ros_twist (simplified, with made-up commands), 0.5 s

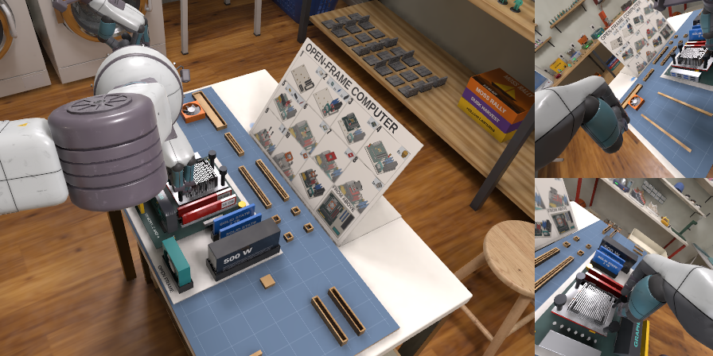R 673 -47 107, 0 -2 -100, 10 -99 2, 9, tips 21 38 153, 23 79 155, 9 55 90. L 669 327 183, 0 1 -100, -95 33 0, 0, tips 30 -54 100, 26 -60 154, 8 -54 93. Camera 501 -738 926, 33 58 -75, 91 -41 8

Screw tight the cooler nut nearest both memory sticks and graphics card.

right_twist: {linear: {x: 0.014, y: 0.032, z: 0.000}, angular: {x: 0.02, y: 0.01, z: 0.01}}
right_gripper: {position: 0.009}
right_thumb: {thumb_x: 0.000, thumb_y: 0.000, thumb_z: 0.000}
right_index: {index_x: 0.000, index_y: 0.000, index_z: 0.000}
right_middle: {middle_x: 0.000, middle_y: -0.001, middle_z: 0.005}
left_twist: {linear: {x: 0.000, y: 0.000, z: 0.000}, angular: {x: 0.00, y: 0.00, z: 0.00}}
left_gripper: {position: 0.000}
left_thumb: {thumb_x: 0.000, thumb_y: 0.000, thumb_z: 0.000}
left_index: {index_x: 0.000, index_y: 0.000, index_z: 0.000}
left_middle: {middle_x: 0.000, middle_y: 0.000, middle_z: 0.000}
